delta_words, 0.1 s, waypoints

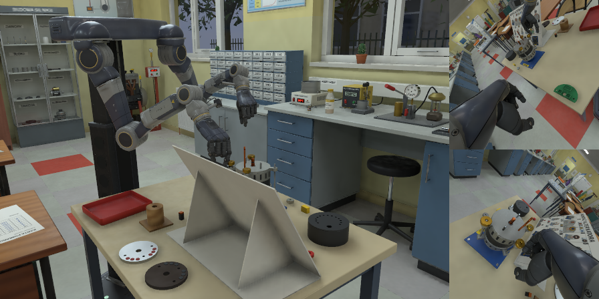R -28 372 1156, 0 100 0, 71 0 -70, 22, tips 15 20 124, 15 73 125, 7 43 74, -10 40 66, -22 39 60. L 72 337 1575, 0 100 0, -22 0 97, 23, tips 15 -21 125, 15 -73 125, 7 -44 74, -10 -40 66, -22 -39 59. Base. Camera 1360, -1 28 96, 100 3 0

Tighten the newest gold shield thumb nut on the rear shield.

R right 14 away 20 tipnear 2 tipleft 1 close 1t500501500i500500500m500500499r500500500l500500500 L right 1 open 1t501501499i500499500m500500499r500500500l500500500 B500500500
